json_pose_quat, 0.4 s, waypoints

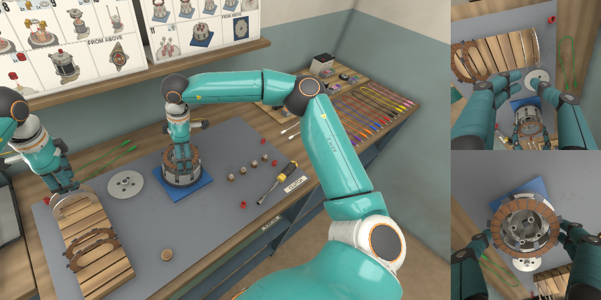R 578 -104 126, -1 -1 -100, -93 36 0, 106, tips 0 -64 146, 12 60 147, -12 58 147. L 604 184 189, 8 -11 -99, 97 -22 10, 14, tips 0 16 145, 12 -15 147, -12 -15 147. Base. Camera 130 133 692, 50 -47 -73, -60 -79 9
{"right": {"position": [0.578, -0.104, 0.126], "rotation": [0.006, 0.565, -0.825, 0.003], "gripper": 0.106, "thumb": [0.000, -0.064, 0.146], "index": [0.012, 0.060, 0.147], "middle": [-0.012, 0.058, 0.147]}, "left": {"position": [0.604, 0.184, 0.189], "rotation": [0.068, 0.782, 0.620, -0.004], "gripper": 0.014, "thumb": [0.000, 0.016, 0.145], "index": [0.012, -0.015, 0.147], "middle": [-0.012, -0.015, 0.147]}, "base": [0.000, 0.000, 0.000]}

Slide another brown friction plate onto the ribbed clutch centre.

{"right": {"position": [0.577, -0.103, 0.117], "rotation": [0.005, 0.565, -0.825, 0.002], "gripper": 0.091, "thumb": [0.000, -0.060, 0.146], "middle": [-0.012, 0.054, 0.148]}, "left": {"position": [0.612, 0.207, 0.154], "rotation": [-0.003, 0.704, 0.711, -0.002]}}
